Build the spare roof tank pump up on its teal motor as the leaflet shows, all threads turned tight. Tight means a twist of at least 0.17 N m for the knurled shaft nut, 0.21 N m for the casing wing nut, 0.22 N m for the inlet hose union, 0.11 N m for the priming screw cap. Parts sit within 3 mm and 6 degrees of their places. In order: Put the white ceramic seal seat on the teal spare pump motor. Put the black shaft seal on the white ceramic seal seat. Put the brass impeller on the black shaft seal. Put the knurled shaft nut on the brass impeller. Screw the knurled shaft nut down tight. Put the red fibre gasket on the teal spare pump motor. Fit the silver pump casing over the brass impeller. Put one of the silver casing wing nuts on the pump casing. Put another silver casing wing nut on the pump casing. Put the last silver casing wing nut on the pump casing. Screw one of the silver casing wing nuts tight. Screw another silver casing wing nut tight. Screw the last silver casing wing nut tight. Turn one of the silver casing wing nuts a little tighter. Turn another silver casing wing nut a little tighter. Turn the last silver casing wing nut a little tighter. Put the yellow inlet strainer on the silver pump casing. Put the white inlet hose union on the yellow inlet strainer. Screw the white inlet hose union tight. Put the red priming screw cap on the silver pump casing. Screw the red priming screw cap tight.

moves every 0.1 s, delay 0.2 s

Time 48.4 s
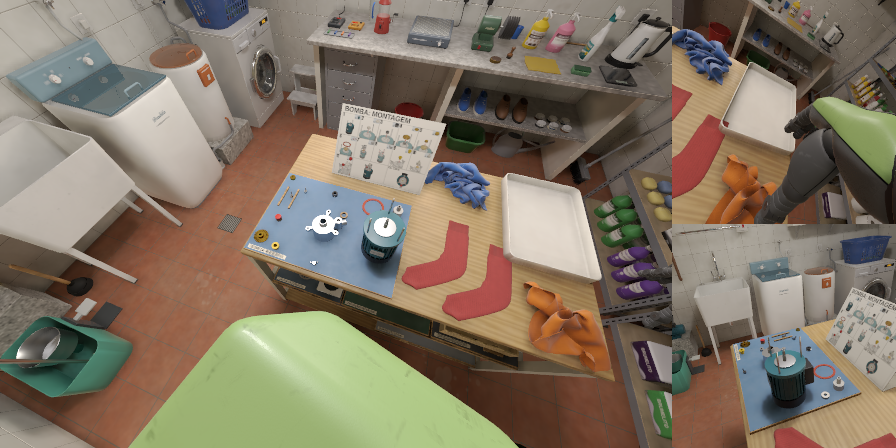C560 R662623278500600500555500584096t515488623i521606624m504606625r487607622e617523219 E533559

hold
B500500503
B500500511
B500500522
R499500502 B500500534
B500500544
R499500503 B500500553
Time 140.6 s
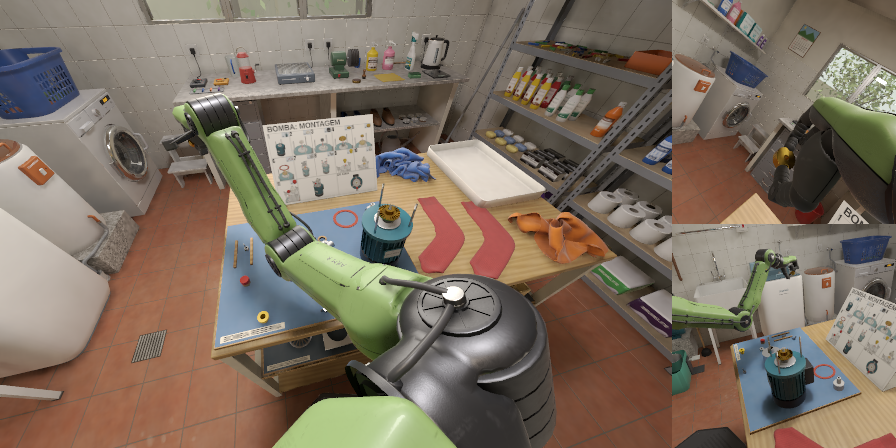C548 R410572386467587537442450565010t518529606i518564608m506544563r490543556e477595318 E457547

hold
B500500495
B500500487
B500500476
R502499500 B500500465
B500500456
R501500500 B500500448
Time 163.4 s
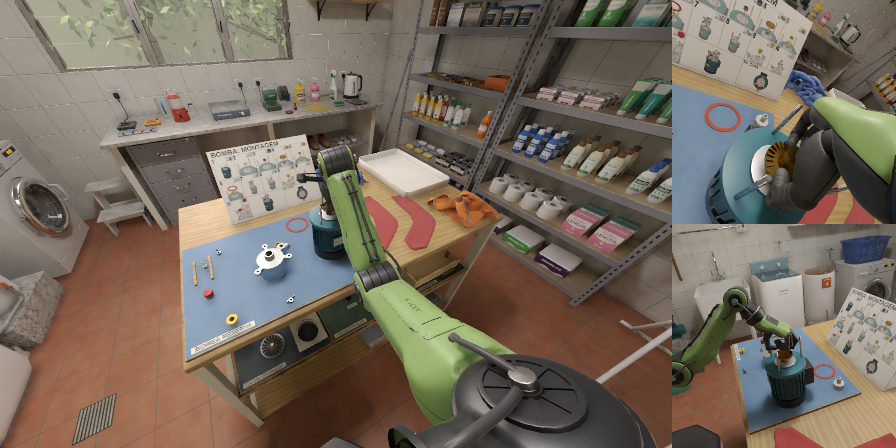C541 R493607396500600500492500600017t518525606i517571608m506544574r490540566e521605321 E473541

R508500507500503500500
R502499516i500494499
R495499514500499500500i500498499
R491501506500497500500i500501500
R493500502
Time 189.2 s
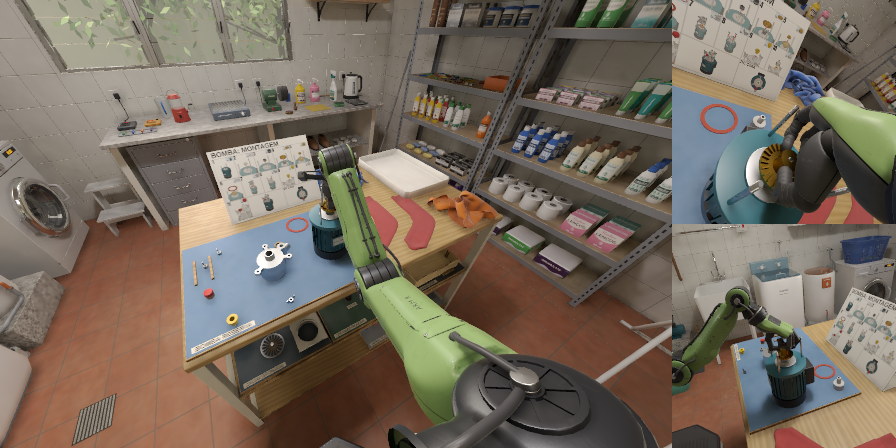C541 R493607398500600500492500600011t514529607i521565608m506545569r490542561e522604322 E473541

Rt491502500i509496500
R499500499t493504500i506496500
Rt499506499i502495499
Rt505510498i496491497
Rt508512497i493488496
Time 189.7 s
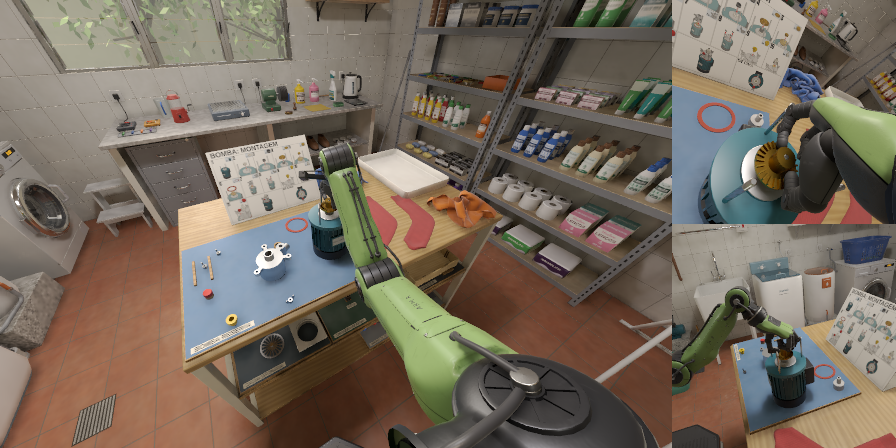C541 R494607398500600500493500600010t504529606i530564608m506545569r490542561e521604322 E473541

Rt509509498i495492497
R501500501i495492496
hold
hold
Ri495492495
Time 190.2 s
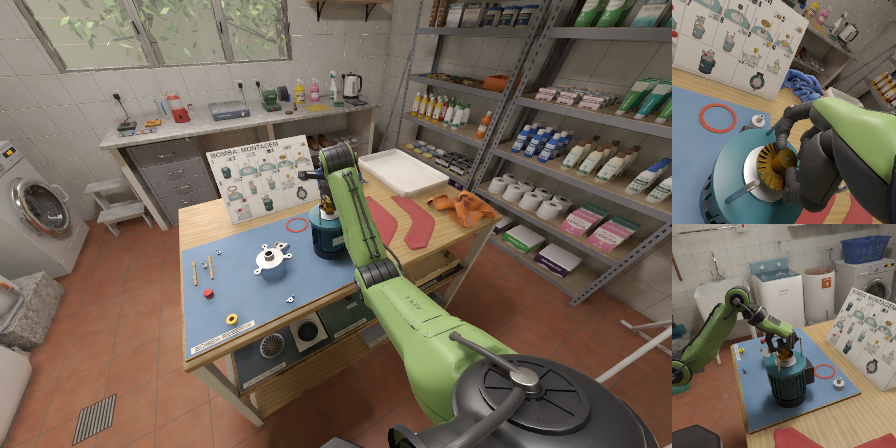C541 R493607398500600500493500600004t506534607i529560608m506545569r490542561e521604322 E473541

Rt509508496
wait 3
Rt501498499i499501499
Rt500496499i501504499
Ri502505500
Rt499498500i503503500
Rt498499500
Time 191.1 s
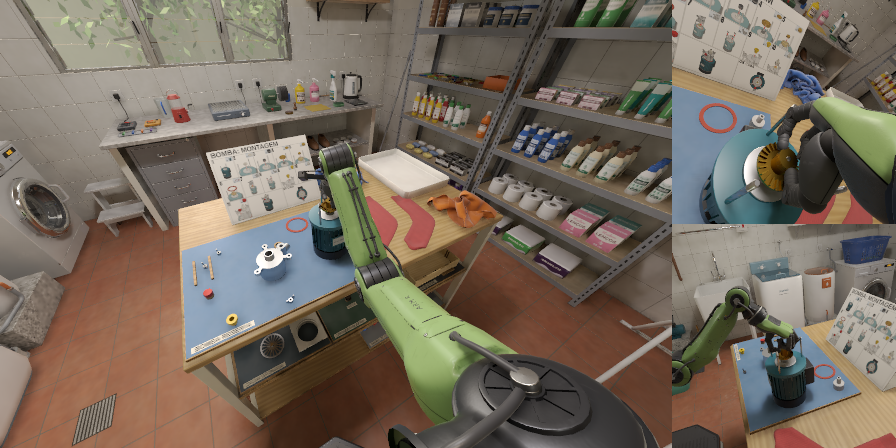C541 R493607398500600500493500600007t506531606i527562608m506545569r490542561e521604322 E473541

Rt497500500i503500500
Rt497501500
Rt500503500i501498500
R500500500t505508499i497494499
Rt508512497i494490496
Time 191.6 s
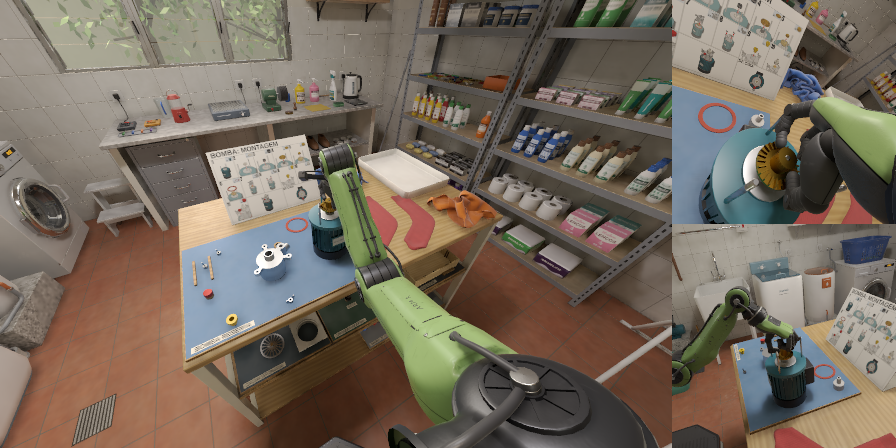C541 R494607398500600500493500600010t503529606i531563607m506545569r490542561e521604322 E473541

Rt509509497i493491496
hold
Ri495492496
hold
Rt509508497
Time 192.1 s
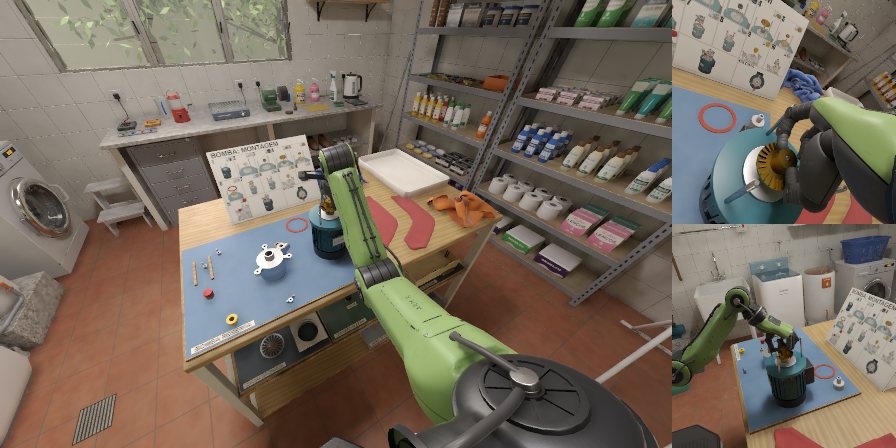C541 R494607398500600500493500600004t505533607i527561608m506545569r490542561e522604322 E473541

hold
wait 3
Rt501499500i499500500
Rt500497500i501502500
Rt498496500i502504500
Ri503503500
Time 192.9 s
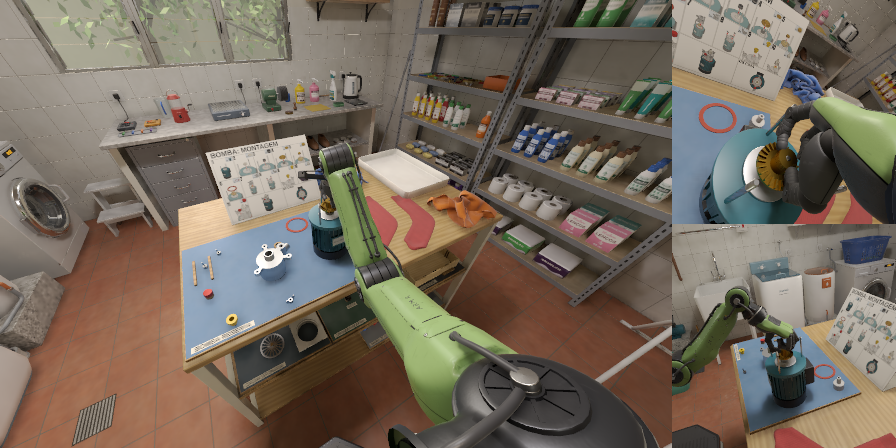C541 R493607398500600500493500600005t506533607i528561608m506545569r490542561e521604322 E473541

hold
Rt498500500i502501500
hold
Rt500502499i501499499
Rt503506498i498495498
Rt507510497i495491496
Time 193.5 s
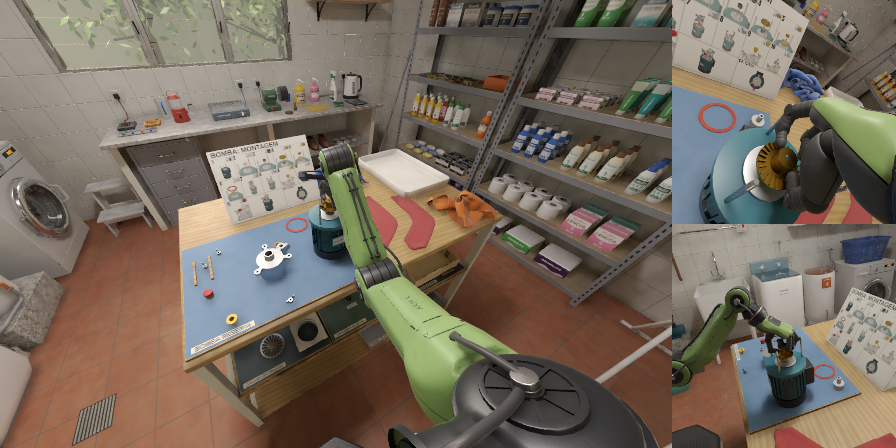C541 R494607398500600500493500600010t503529607i531564608m506545569r490542561e521604322 E473541

Rt508512497i493489496
Rt509508498
hold
Ri495492496
hold
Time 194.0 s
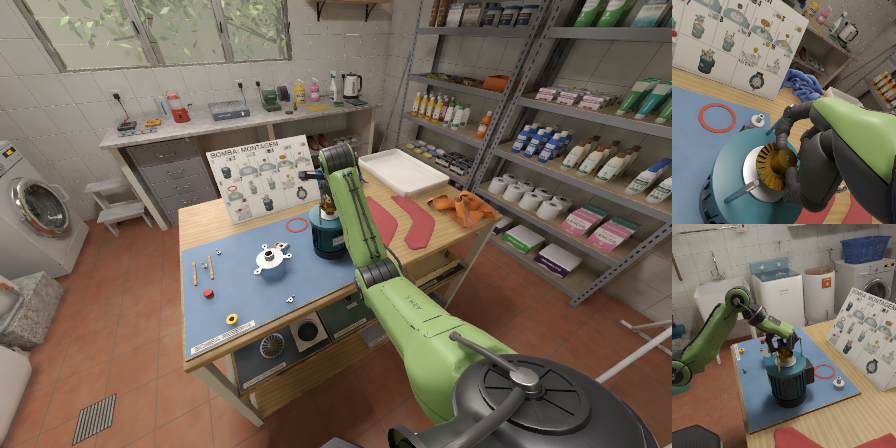C541 R494607398500600500493500600004t505534607i529560608m506545569r490542561e522604322 E473541

hold
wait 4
Rt506508496i497492496
Rt502502498i500498498
Rt498497499i503503499
Rt498496500i502504500
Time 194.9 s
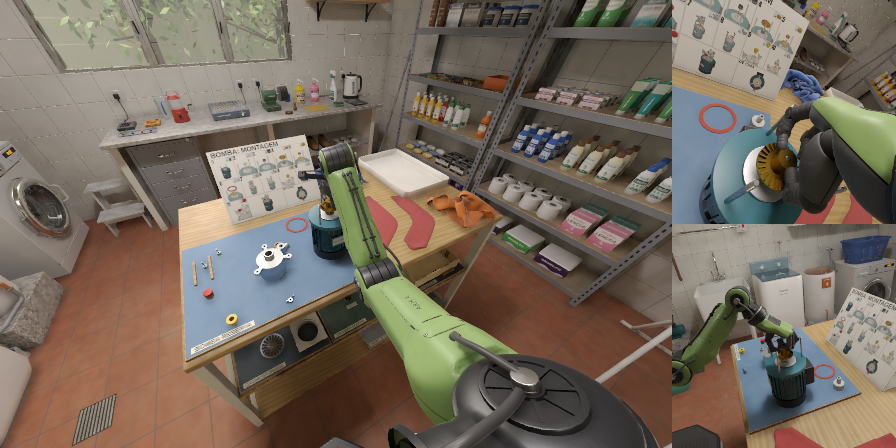C541 R493607398500600500493500600004t506533607i528560608m506545569r490542561e521603322 E473541

Rt502495500i498506500
Rt508496500i493506500
Rt512497500i490506501
Rt499500500i500499500
Rt500499500i500499500m500500502r500500501
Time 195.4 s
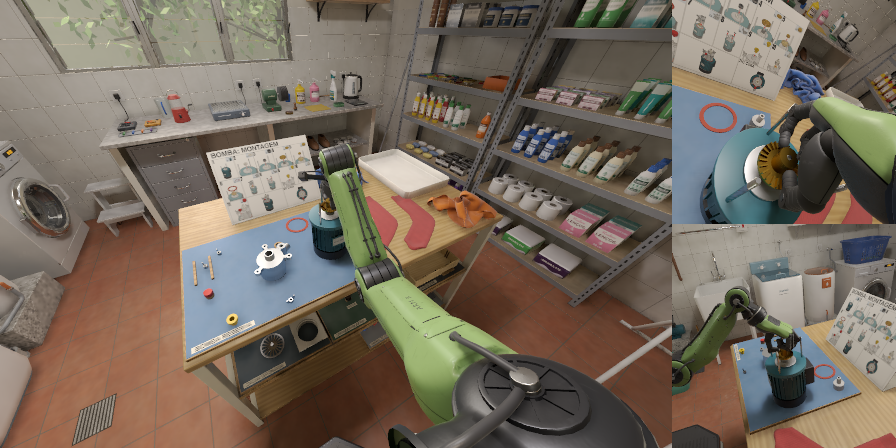C541 R494607398500600500493500600013t510528606i525567607m506545569r490542561e522604322 E473541

Rt504497500i495501500m500499505r500499504
Rr500499504
Rt505497500i495504500r500499504
Rt501498500i498502500
hold
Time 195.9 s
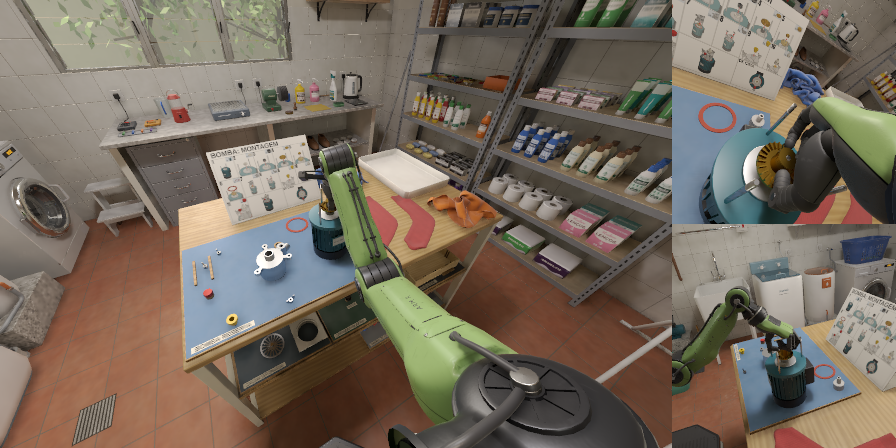C541 R494607398500600500493500600017t516524606i518569608m506544574r490541565e522604322 E473541

hold
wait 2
R500497500
R500493500
R500485500
R500479500
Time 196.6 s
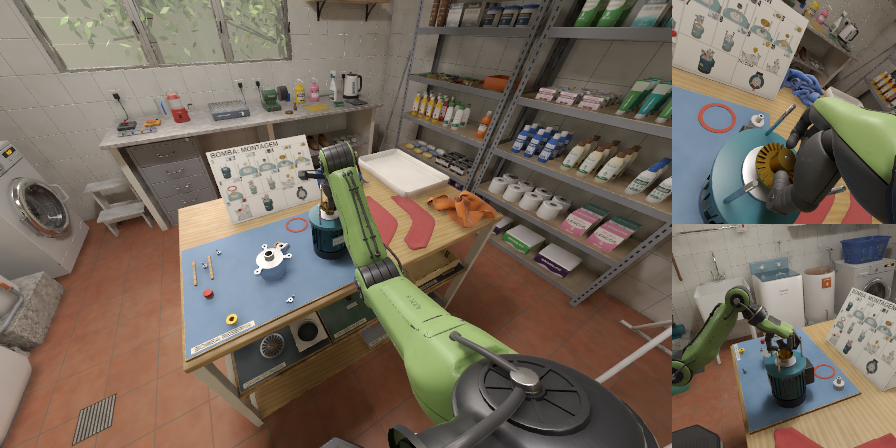C541 R494606398500600500493500600019t517523606i517571608m506544574r490541566e521603322 E473541

R500477500
R500479499
R500487500
R500496500
hold
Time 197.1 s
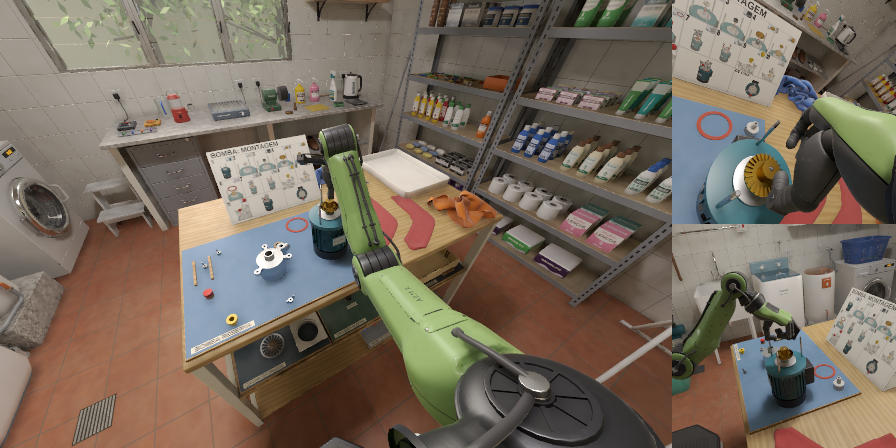C541 R494596398500600500493500600019t517523606i517571608m506544574r490541566e520598326 E473541

hold
hold
hold
R499500500500500500500
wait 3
B500500503
B500500512
B500500525
R498500500 B500500539
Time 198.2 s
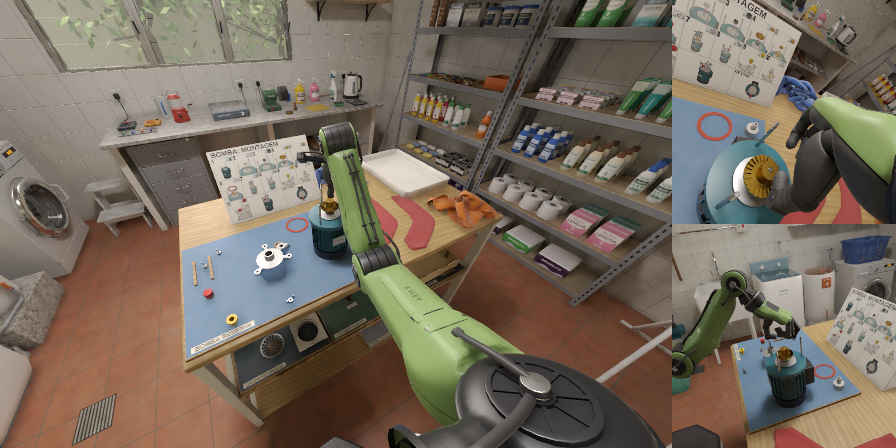C541 R494596398500600500493500600019t517523606i517571608m506544574r490541566e520597326 E473541

B500500550
R498500500 B500500560
B500500567
R499499499 B500500572
R499499499500500500500 B500500576
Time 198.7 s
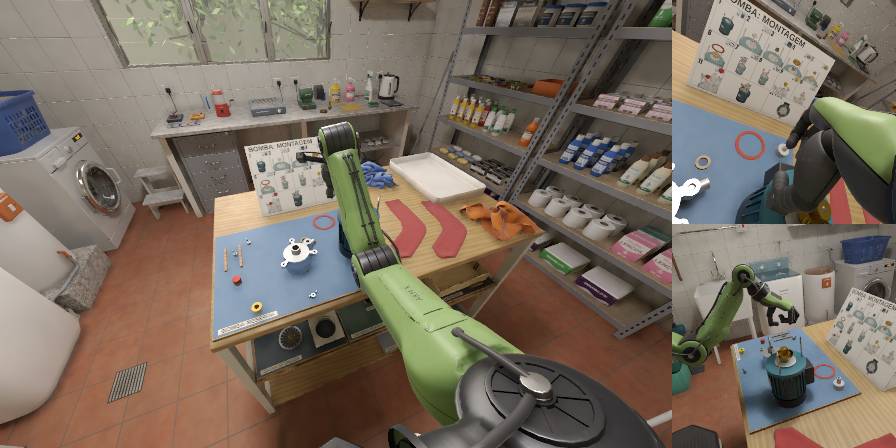C541 R493596398500600500492500600019t517523606i517571608m506544574r490541566e519597326 E473541

B500500577
B500500575
R500500500 B500500571
B500500566
B500500558
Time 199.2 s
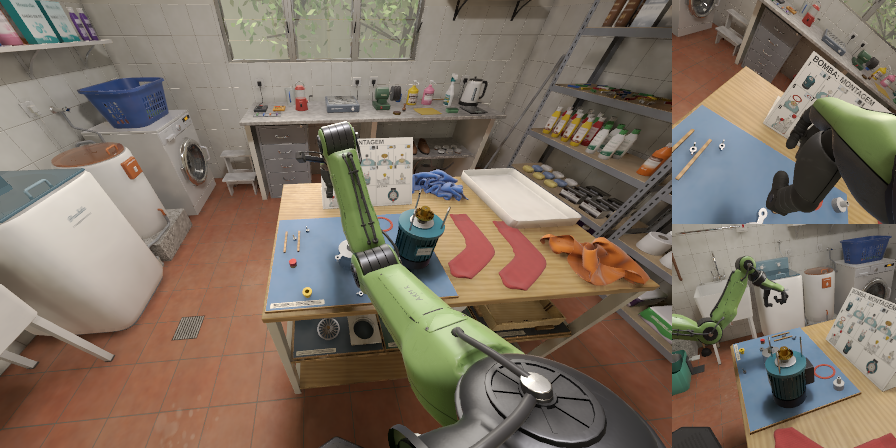C541 R493596398500600500492500600019t517523606i517571608m506544574r490541566e519597326 E473541

B500500547
R501500500 B500500535
B500500523
B500500510
R501500499
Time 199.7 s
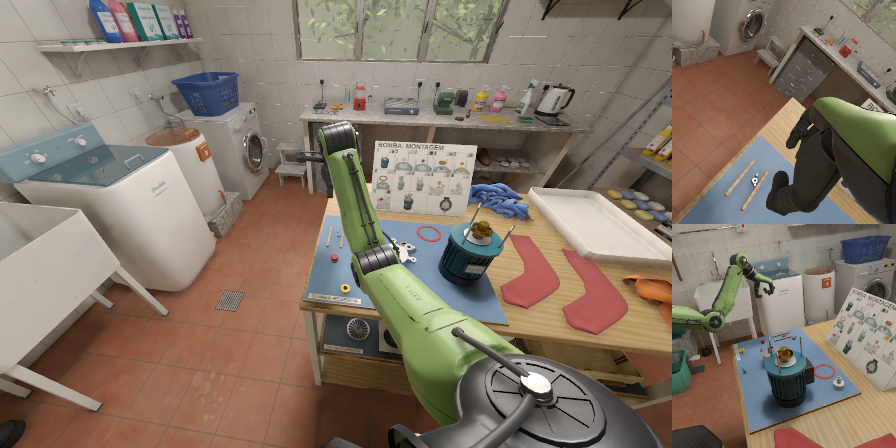C541 R493596398500600500492500600019t517523606i517571608m506544574r490541566e520597326 E473541

hold
R500499500500500500500
hold
hold
R500500500
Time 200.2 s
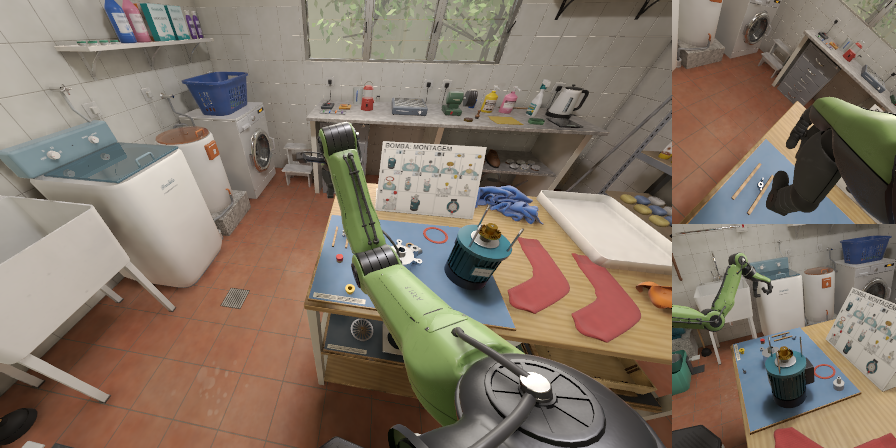C541 R494596398500600500493500600019t517523606i517571608m506544574r490541566e519597326 E473541

hold
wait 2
R511503501503503500500t501505500i501495500
R522507502506507500500
R528511502510507500500i500495500
R528513502514505500500t500502500
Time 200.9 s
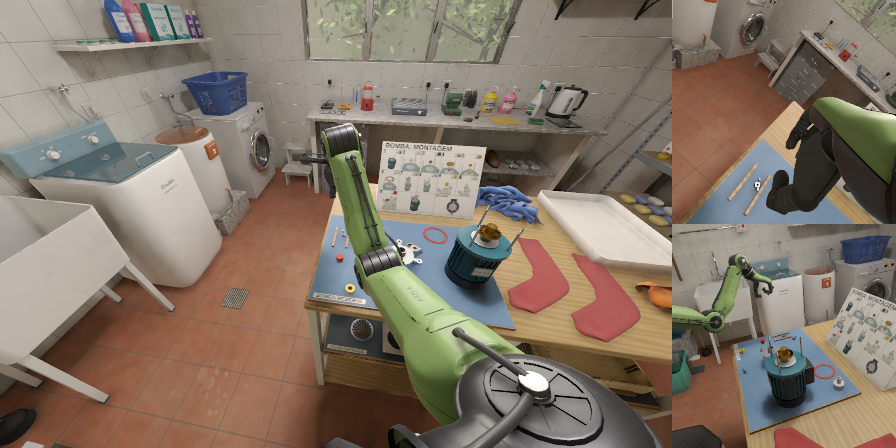C541 R497597399500600503496497600016t517525606i517568608m506544574r490541566e521598326 E473541

R526514501516504500500
R524513501517502500500t499498500i500499499
R523513501517500499500t500501499i501496498m500500499r500500499
R524514501517499499500t500501500i500500499m499500500r500499500
R529517502517499500500t500502499i500498499r500500499
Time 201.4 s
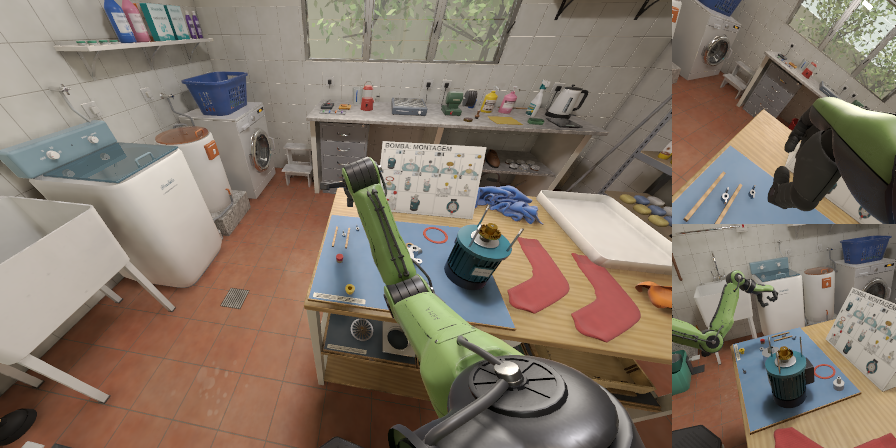C541 R511603401501595530503470595012t517527606i518564608m506544574r490541566e538611317 E473541

R534521503515500500500t500501500i499502501m500500501r501500500
R538523504509502500500i500501501
R541524505503504500500t500500501r500500501
R543525506501506499500
R544525507500505499500
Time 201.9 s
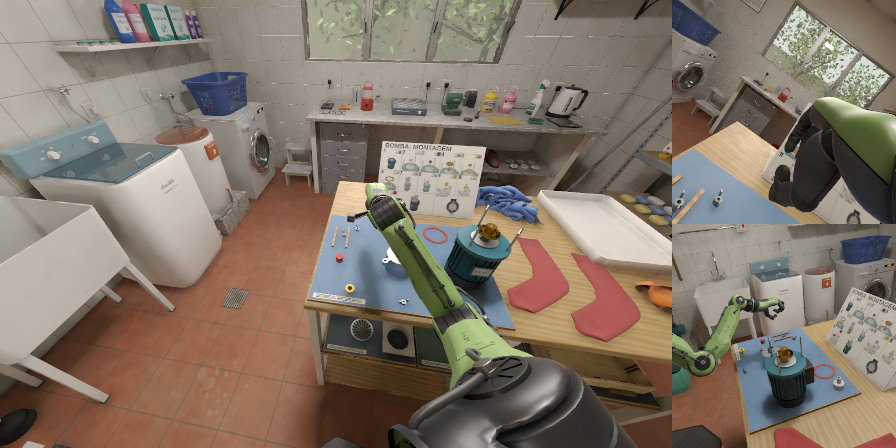C541 R528613403502586552504448585009t517530606i518564608m506543575r491540566e562618304 E473541

R544525506500505500500
R544525506500504500500
R543524506500504500500
R540522506498506500500
R532517505495510501500
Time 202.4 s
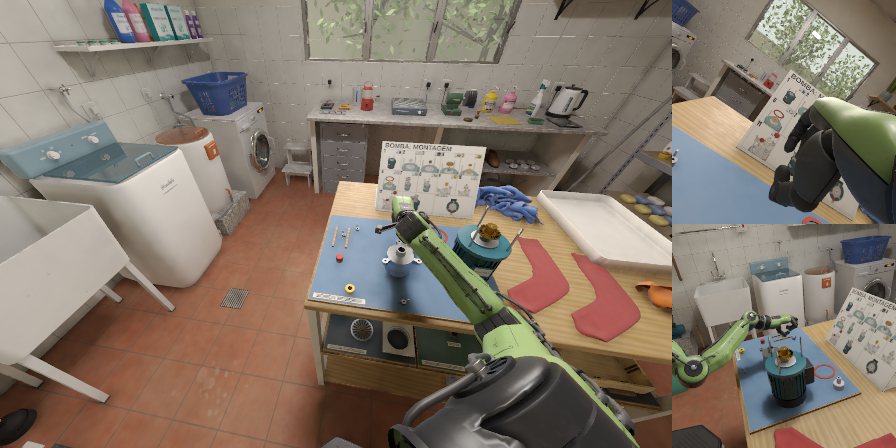C541 R552627407507585552511448585010t517529607i518564608m506543575r490540566e580612297 E473541

R523512504493513502500
R516508503491515502500
R514506503491515503500
R514506503491514503500
R513506502491514504500
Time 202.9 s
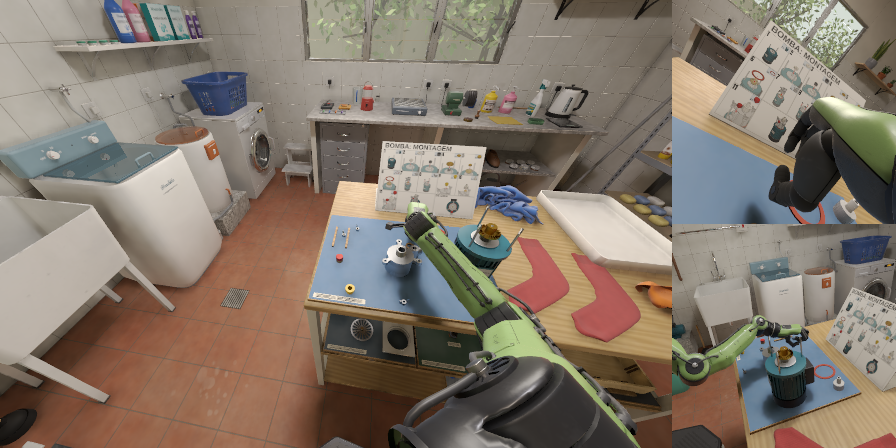C541 R566635409514591539531458586010t517529607i518564608m506543575r490540566e580610299 E473541

R513506502491514505500
R513506502491514505500
R513505502491514505500
R514505501492514506500
R514506501493514506500
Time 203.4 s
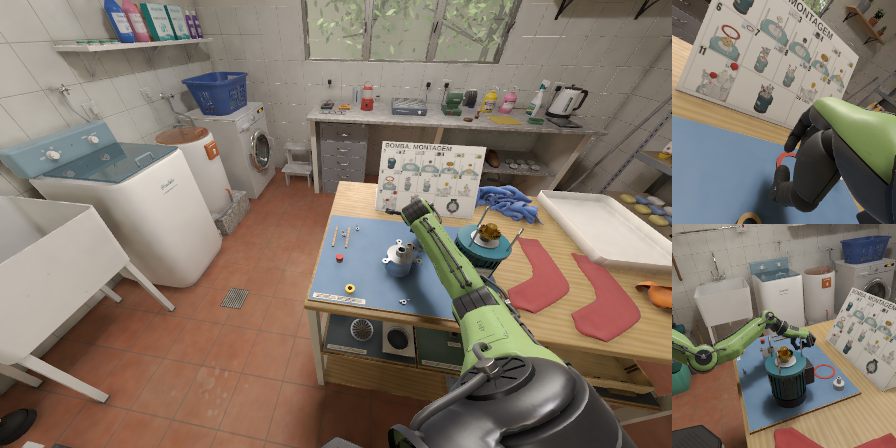C541 R573639409514597520555476580010t517529607i518564608m506543575r490540566e571609307 E473541

R515507501493514506500
R518507501493514507500
R519508501494513507500
R519507501496510505500
R517504500498507503500
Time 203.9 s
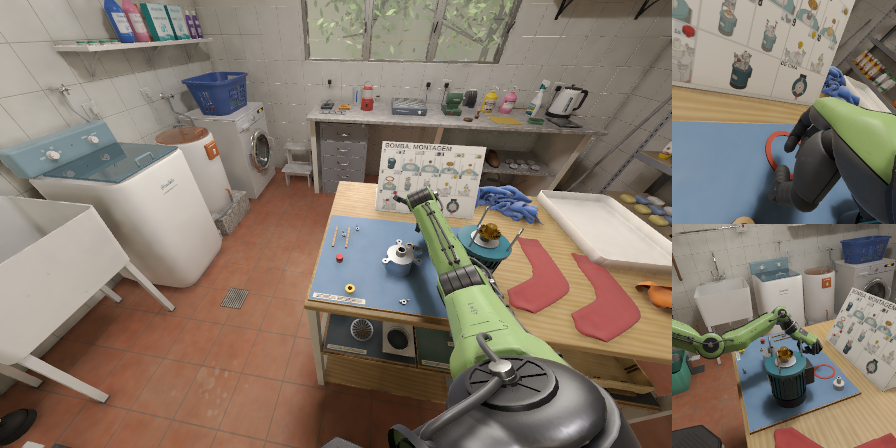C541 R581644410504600504576495564010t517529607i518564608m506543575r490540566e565603317 E473541

R511501499499504501500
R504500499
hold
hold
hold
hold
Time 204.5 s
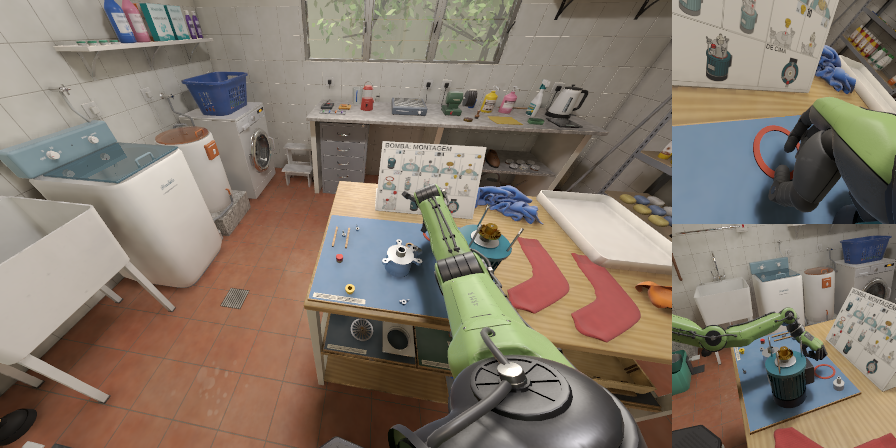C541 R586645410500600500582500557010t517529607i518564608m506543575r490540566e563598321 E473541

R501499500
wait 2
R500500500
hold
R500501500
R503508498
R506517497500501500500
R505523497500500500500
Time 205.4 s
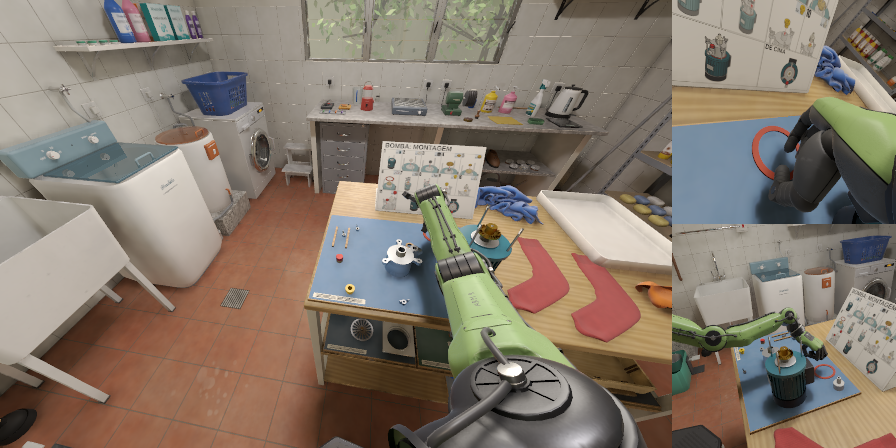C541 R587645410500600500582500557010t517529607i518564608m506543575r490540566e563598321 E473541

R502523498500498500500
R500519499500497500500
R500514499500497500500
R500509499
R500505500
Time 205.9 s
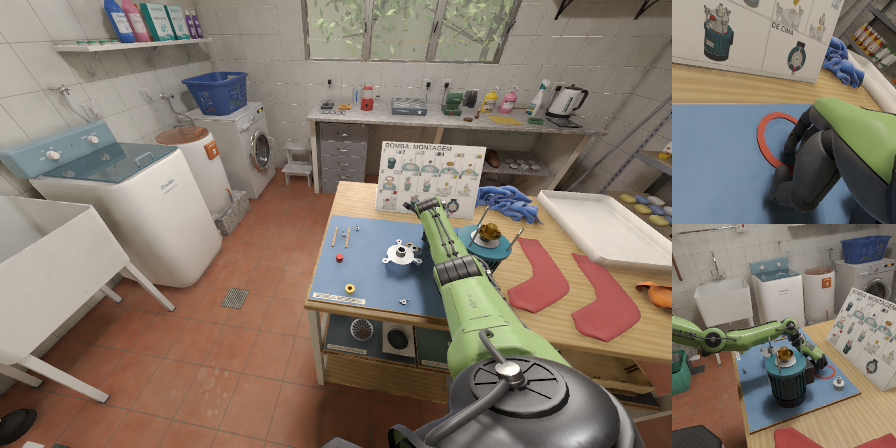C541 R589656409500600500581500559010t517529607i518564608m506543575r490540566e562599320 E473541

R500503500
hold
hold
Rt500505500i500495501
hold
Ri500495500
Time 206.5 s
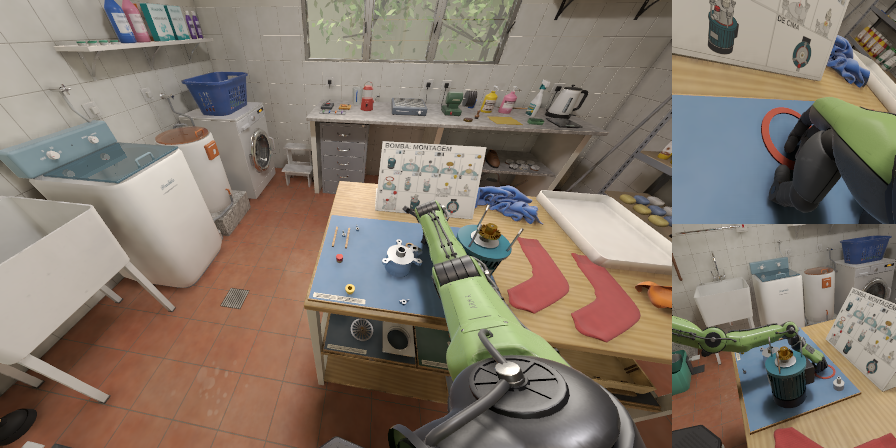C541 R589659409500600500580500560009t517530607i518564607m506543575r490540566e562600320 E473541

R499503499t500502500i500495500
Ri500495500
Rt500501500
Rt500502500i500495500
Rt500503500i500495500
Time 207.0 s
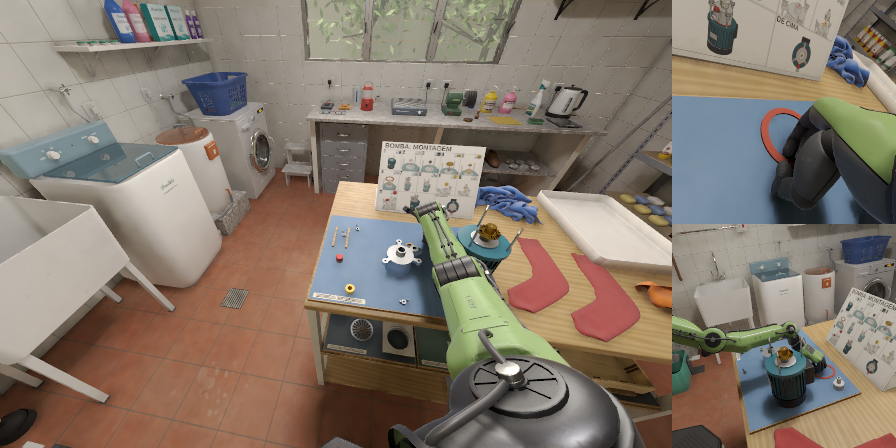C541 R589658409500600500580500560001t517535607i518558608m506543575r490540566e562600320 E473541

Rt501498500i501495500
Rt500499499i500499499
Rt501502498i501497498m500500498r500500498
Rt500504498i500497498m500500497r500500497
Rm500500497
Rm500500497r500500497
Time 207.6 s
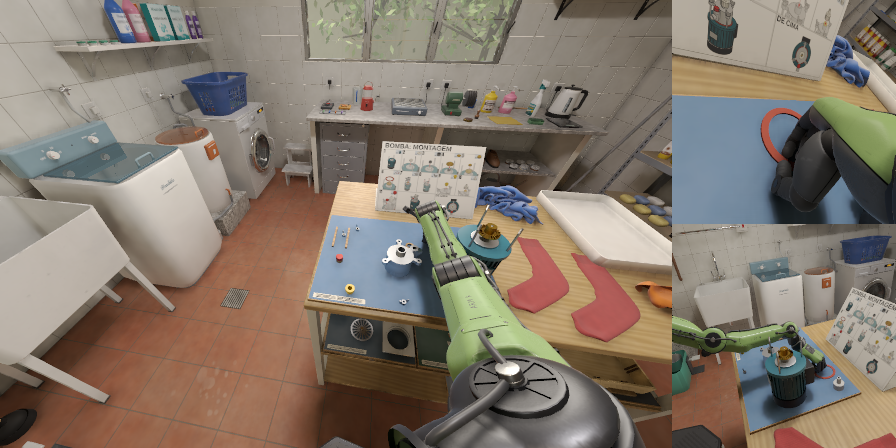C541 R589659409500600500580500560000t518535606i519555607m506544574r490541565e562600320 E473541

Rm500500497r500500497
Rm500500497
Rm500500497r500500497
R499499500
R499494500m500500497r500501497
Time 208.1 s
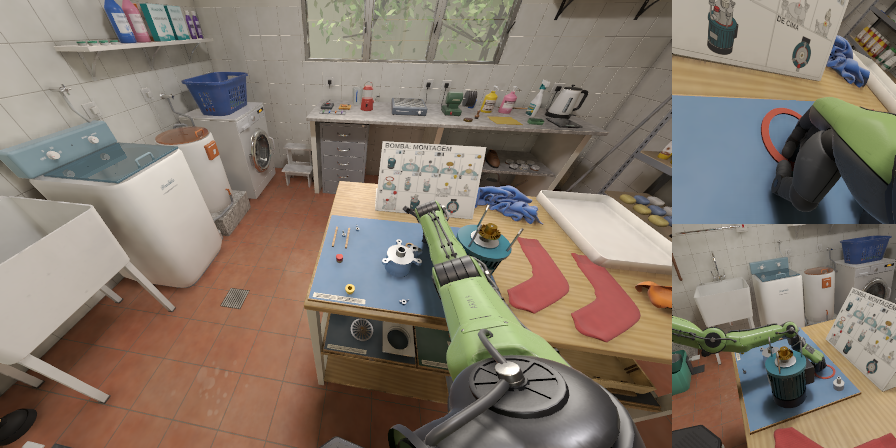C541 R589659409500600500580500560000t517535606i519555607m507544569r490541561e562600320 E473541

R491486500
R478477499
R463476497500497500500
R454482497500492500500
R450490497500488500500
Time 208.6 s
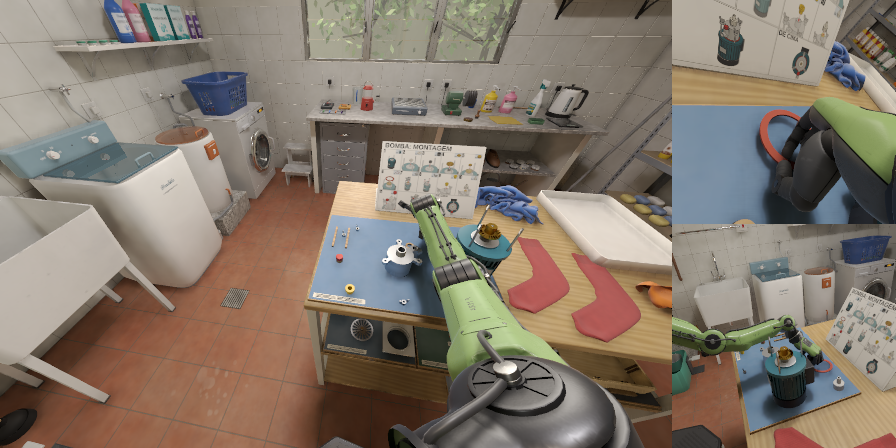C541 R582652408500600500580500560000t517535606i519555608m507544565r490542558e562601319 E473541

R449494497500485500500
R449496497500484500500
R449497498499483500500
R450498499499483500500
R450499499500483501500
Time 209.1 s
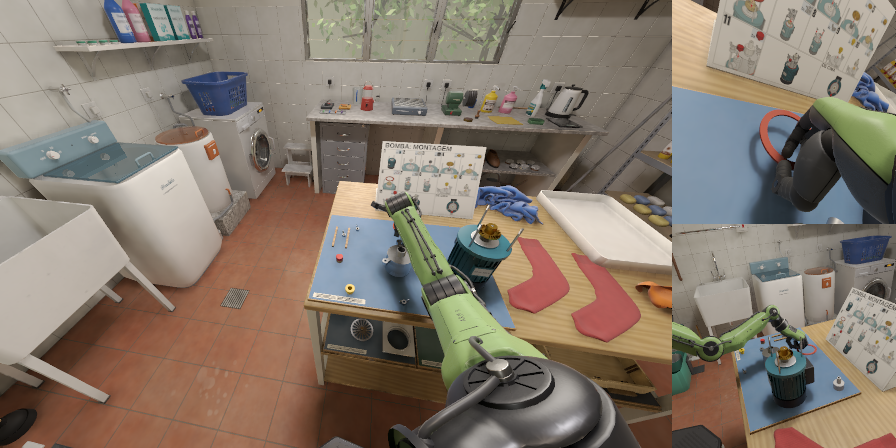C541 R556647406501600500562499578000t517535606i519555608m507544565r490542558e557609315 E473541

R451500498500483501500
R452500497500483500500
R451500498500482500500i501496498m500501499r500501500
R450502498500482500500
R449502498500483501500
